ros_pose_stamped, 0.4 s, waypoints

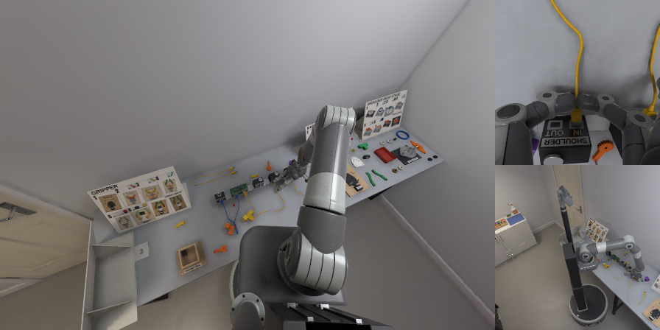R 576 -114 37, -2 10 -99, -44 89 10, 0, tips 0 -14 158, 30 112 166, 0 9 160, -30 119 162. Base. Camera 11 159 1044, 56 2 -83, 4 -100 0
pose: {position: {x: 0.5763, y: -0.1136, z: 0.0370}, orientation: {x: 0.225, y: -0.973, z: -0.051, w: 0.000}}
gripper: {position: 0.0000}
thumb: {thumb_x: 0.0000, thumb_y: -0.0139, thumb_z: 0.1581}
index: {index_x: 0.0303, index_y: 0.1124, index_z: 0.1660}
middle: {middle_x: 0.0000, middle_y: 0.0090, middle_z: 0.1603}
ring: {ring_x: -0.0303, ring_y: 0.1191, ring_z: 0.1620}
base: {forward: 0.0000, left: 0.0000, turn_left: 0.000}

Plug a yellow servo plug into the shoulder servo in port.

pose: {position: {x: 0.5805, y: -0.1095, z: 0.0379}, orientation: {x: 0.238, y: -0.970, z: -0.047, w: 0.002}}
thumb: {thumb_x: 0.0000, thumb_y: -0.0110, thumb_z: 0.1565}
index: {index_x: 0.0303, index_y: 0.1125, index_z: 0.1660}
middle: {middle_x: 0.0000, middle_y: 0.0038, middle_z: 0.1576}
ring: {ring_x: -0.0303, ring_y: 0.1186, ring_z: 0.1627}
base: {forward: 0.0002, left: 0.0000, turn_left: 0.000}
